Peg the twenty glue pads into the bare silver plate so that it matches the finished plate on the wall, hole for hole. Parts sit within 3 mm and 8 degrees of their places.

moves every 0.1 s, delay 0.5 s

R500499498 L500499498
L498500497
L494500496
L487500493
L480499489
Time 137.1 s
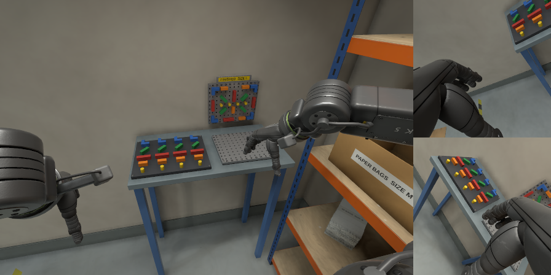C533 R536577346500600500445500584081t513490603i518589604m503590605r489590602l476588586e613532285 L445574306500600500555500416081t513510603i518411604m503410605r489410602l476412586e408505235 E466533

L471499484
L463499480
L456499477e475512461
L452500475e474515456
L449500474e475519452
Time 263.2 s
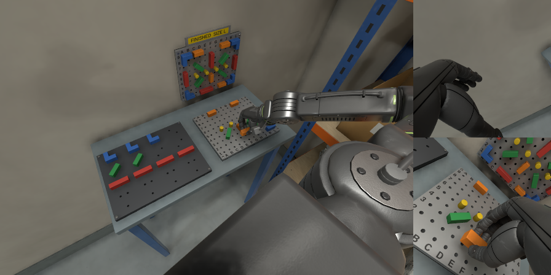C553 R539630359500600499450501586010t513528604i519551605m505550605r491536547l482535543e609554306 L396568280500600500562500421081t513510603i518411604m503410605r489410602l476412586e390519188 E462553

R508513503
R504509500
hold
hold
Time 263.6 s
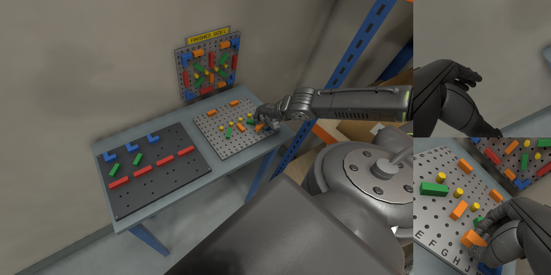C553 R552635366500600499450500587010t513528604i519551605m505550605r491536547l482535543e611552302 L396568280500600500562500421081t513510603i518411604m503410605r489410602l476412586e390519188 E462553

hold
hold
hold
hold
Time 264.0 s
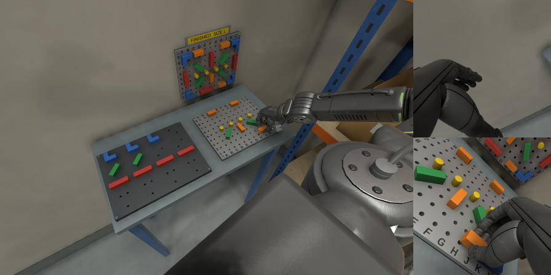C553 R555639367500600500450500587010t513528604i519551605m505550605r491536547l482535543e610552304 L396568280500600500562500421081t513510603i518411604m503410605r489410602l476412586e390519188 E462553

R498499499
hold
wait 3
R500499498500499499500t500516494i500493498
R500500498501497498500
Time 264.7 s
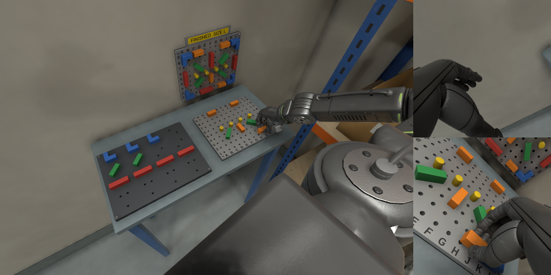C553 R554639367500600500450500587010t513528604i519551605m505550605r491536547l482535543e610552304 L396568280500600500562500421081t513510603i518411604m503410605r489410602l476412586e390519188 E462553

R499501497
R499503498500497498500
R500505498500499499500
R500506499
R501507499
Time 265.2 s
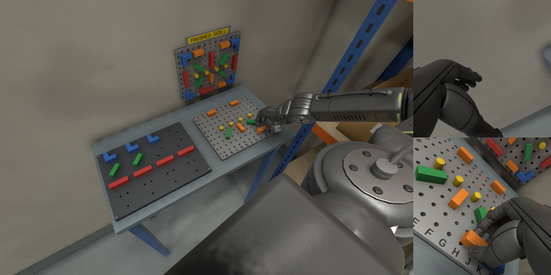C553 R554639367500600500450501586010t513528604i520551605m505550605r491536547l482535543e609552304 L396568280500600500562500421081t513510603i518411604m503410605r489410602l476412586e390519188 E462553

R500506499
hold
hold
hold
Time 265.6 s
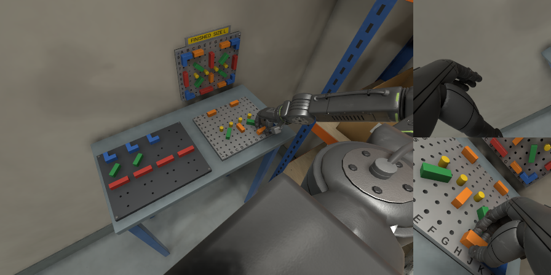C553 R554641367502600500447501585010t513528604i520551605m505550605r491536547l482535543e609552305 L396568280500600500562500421081t513510603i518411604m503410605r489410602l476412586e390519188 E462553

Rt501516494
R500499499t501508498i499497499m500496498
R500498499t500499500i500501500m500500501
Rm500501500
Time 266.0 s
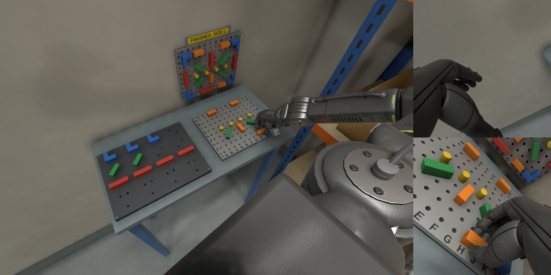C553 R554642367502600500447501585010t512528604i520551605m505550605r491536547l482535543e609553306 L396568280500600500562500421081t513510603i518411604m503410605r489410602l476412586e390519188 E462553

Rt500498500i500502500m500502500
R500495499t500498500i500502500m500502499
R500491499t500497500i500503500m500503500e503500494
R500486499t500493500i500508500m500508500r500499503l500500502
R500483498i500507500l501498504
R498484497r500498504l500499503
R494486496r500499505l501498504
R485488494l500499504
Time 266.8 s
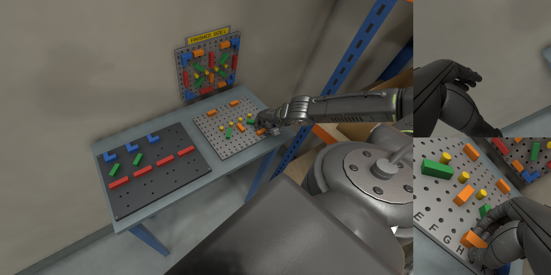C553 R554642367502600500447501585016t512525604i520553605m506553606r491536547l482535543e609553306 L396568280500600500562500421081t513510603i518411604m503410605r489410602l476412586e390519188 E462553

R476489492r500500503
R464491488r500500502
R454493485500501501500
R448495482
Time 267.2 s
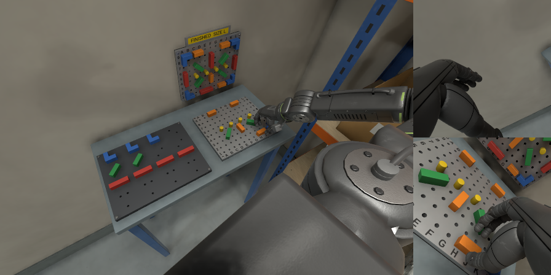C553 R554637367502600500448501585029t512519604i520560605m506560606r492534551l482534546e610552303 L396568280500600500562500421081t513510603i518411604m503410605r489410602l476412586e390519188 E462553

R445497482
R445498481
R445499481
R445499481
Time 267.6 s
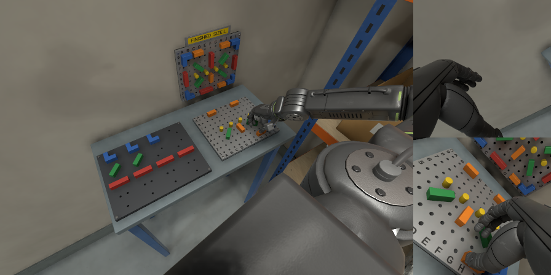C553 R545634364502600500447501585030t512518604i520561605m506561606r492534555l482533550e609553304 L396568280500600500562500421081t513510603i518411604m503410605r489410602l476412586e390519188 E462553

R445499481500500501500
R445499481
R445499481500501501500e449501541
R445500481
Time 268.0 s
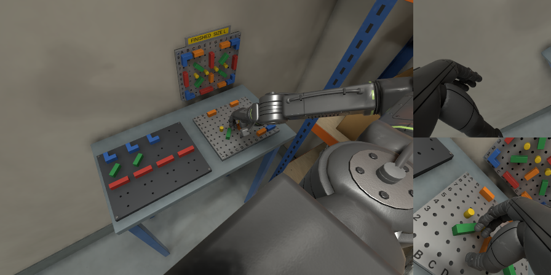C553 R528633359502600500448501586030t512518604i520561605m506561606r492534555l482533550e604554314 L396568280500600500562500421081t513510603i518411604m503410605r489410602l476412586e390519188 E462553

R446501482
R452504483
R459506485500500501500
R469508489
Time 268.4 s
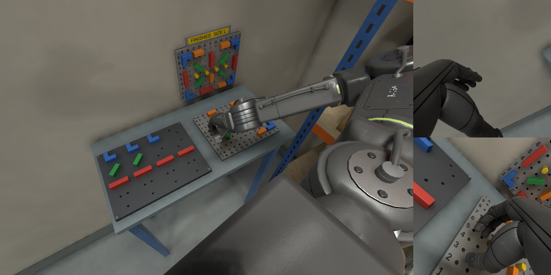C553 R510633353501600500449501586030t512518604i520561605m506561606r492534555l482533550e592555327 L396568280500600500562500421081t513510603i518411604m503410605r489410602l476412586e390519188 E462553

R479508492
R487508495
R493507497500501501500
hold
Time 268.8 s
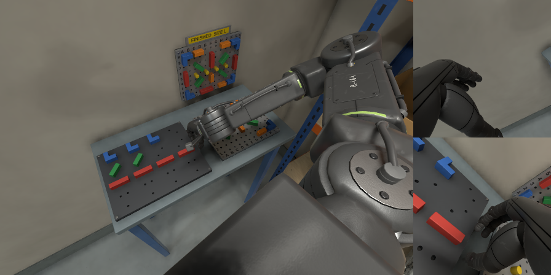C553 R493634348501600500449501586030t512518604i520561605m506561606r492534555l482533550e574556339 L396568279500600500562500421081t513510603i518411604m503410605r489410602l476412586e390519187 E462553

hold
hold
hold
hold
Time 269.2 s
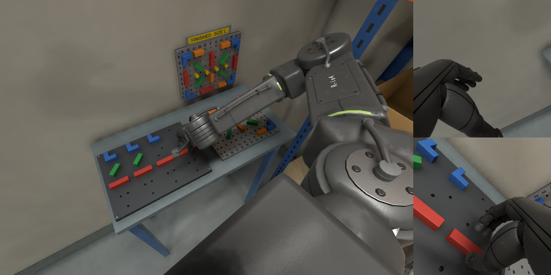C553 R486636345500600500449500586030t512518604i520561605m506561606r492534555l482533550e565558342 L396568279500600500562500421081t513510603i518411604m503410605r489410602l476412586e390519187 E462553

hold
R502500499
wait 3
R501506500500500499500t500503500i500497500m500496499
R501511500t500505500i500495500m500494499
R501514500t500505500
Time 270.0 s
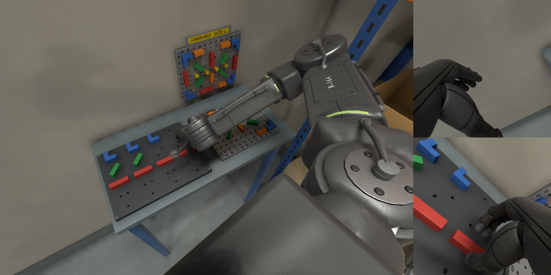C553 R486637345500600500450500587030t512518604i520561605m506561606r492534555l482533550e563559343 L396568279500600500562500421081t513510603i518411604m503410605r489410602l476412586e390519187 E462553

R500513499t500505500i500495500m500495500e493503502
Rt500504500i500495500m500496500
R501504499t500504500i500495500m500496500
Rt500504500i499495500m500495500
R501500499t500504500m499500500
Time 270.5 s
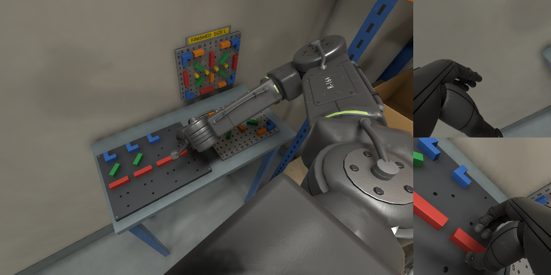C553 R486638345500600500450500587027t512519604i520559605m506559605r492534555l482533550e563560343 L396568279500600500562500421081t513510603i518411604m503410605r489410602l476412586e390519187 E462553

Rt500501500i499499500m500499500
Rt501507497i499496498m500497498r500500499l501500499
Rt501513495i499493497m500493497r500500498l501500498
Rt502517493i499490496m499491496
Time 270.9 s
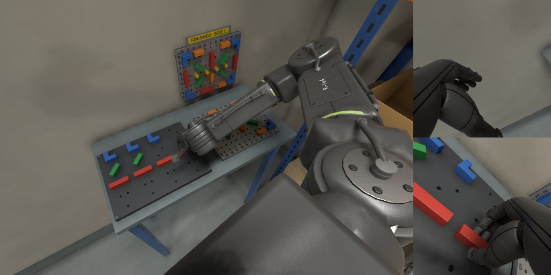C553 R486642345501600500450500587015t513525604i520553605m506553605r492534555l482533550e561561343 L396568279500600500562500421081t513510603i518411604m503410605r489410602l476412586e390519187 E462553

R501497499t501516494r500500497l501500498
R501495499l501500498
R500491499i498491497r500500498
R501487499500499500500r500500498l500500498
R502482501500496500500r500500498l500500498
R506479504500492500500
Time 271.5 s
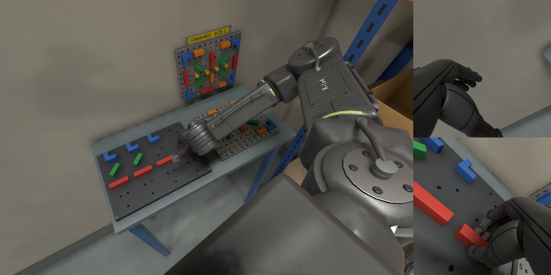C553 R486643345501600500450500587010t513528604i520551605m505551605r492534554l482533549e561561343 L396568279500600500562500421081t513510603i518411604m503410605r489410602l476412586e390519187 E462553

R511478511500486500500r500500498l500500498
R517478517500481500500
R521481522500477501500
R524486524500475501500
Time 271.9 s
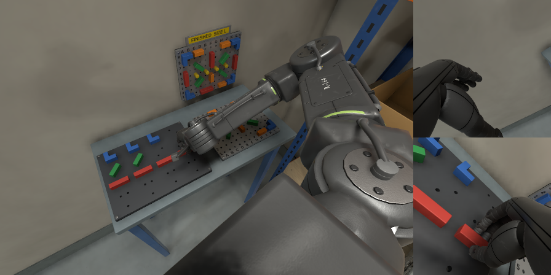C553 R486641345501600500450500587010t512529604i520551605m505551605r492533552l483533547e562560343 L396568279500600500562500421081t513510603i518411604m503410605r489410602l476412586e390519187 E462553

R524490524500474500500r500501499l500501499
R524494524500474500500e528497483
R523496524500475500500e523499486
R523498524501475501500e518501488
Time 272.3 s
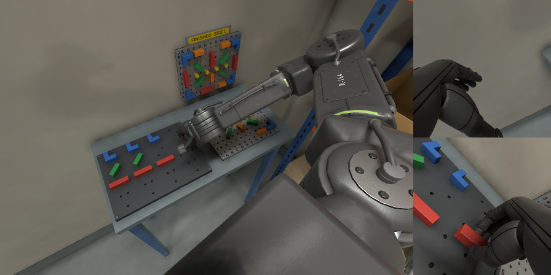C553 R489634348501600500439501579010t512528604i520551605m505551605r492533549l482533544e570556341 L396568279500600500562500421081t513510603i518411604m503410605r489410602l476412586e390519187 E462553

R523498525501475501500e513501491
R523499524501474501500r500501499l500501500
R523499524501474500500
R523499524501474500500
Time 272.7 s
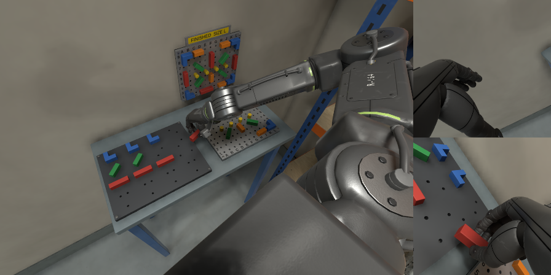C553 R496630356501600499419501559010t512528604i520551605m505551605r492534548l482533543e581552335 L396568279500600500562500421081t513510603i518411604m503410605r489410602l476412586e390519187 E461553

R523499524500474500500
R522498523500474501500r499501500
R522499523500474501500
R522499523500474501500
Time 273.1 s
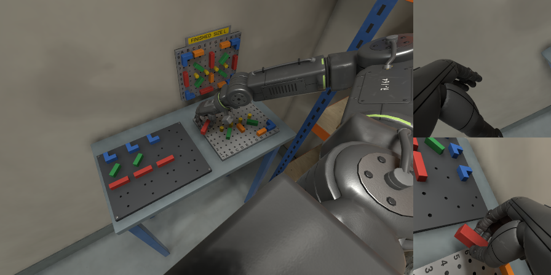C553 R503630364501600499406501535010t512528604i520551605m505551605r492534548l482534543e587553331 L396568279500600500562500421081t513510603i518411604m503410605r489410602l476412586e390519187 E462553

R522501523500474501500
R522504523500474501500
R522508523500474500500
R522512522501475500500
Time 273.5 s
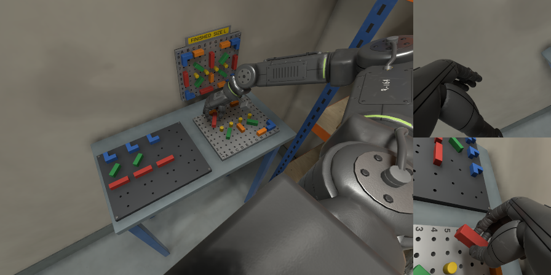C553 R511630372501600500400501507010t512528604i520551605m505551605r492535547l482535543e586554332 L396568279500600500562500421081t513510603i518411604m503410605r489410602l476412586e390519187 E462553

R518514519501479500500
R515516514501484500500
R509515509500490500500
R506514504500494499500
